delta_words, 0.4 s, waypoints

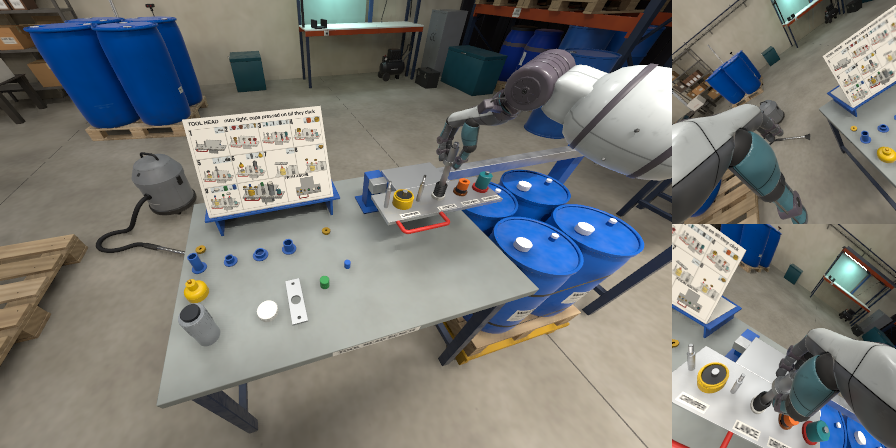R 323 353 629, -1 100 1, -28 -1 96, 26, tips 22 34 153, 34 81 154, 9 79 154. L -649 214 267, 0 100 1, 25 1 -97, 119, tips 21 14 152, 30 -130 154, 6 -130 154. Base. Head -14 44. Camera 647, 0 69 72, 100 0 0

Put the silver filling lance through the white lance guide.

R down 56 tipaway 0 close 14t503527491i498486496m499487495 L right 0 tipaway 0t500500500 B500500500
